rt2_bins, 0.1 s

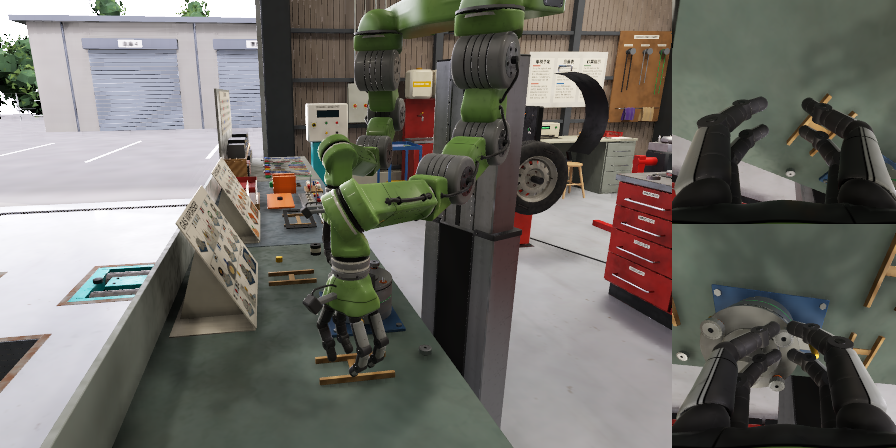R 340 15 133, 0 0 -100, -21 -98 0, 6, tips 19 -11 147, 18 11 147, -18 11 146, -18 -11 147. L 514 355 100, -1 0 -100, 18 -98 0, 37, tips 19 27 146, 18 -26 147, -18 -26 147, -18 27 146. Base. Camera 863 918 519, -48 -83 -28, -87 50 -1

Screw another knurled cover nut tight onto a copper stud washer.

0 128 128 128 129 128 171 241 128 128 128 128 128 128 128 128 128 128 128 128 128 128 128 128 128 128 179 128 128 128 128 128 128 128 128 128 128 128 128 128 128 128
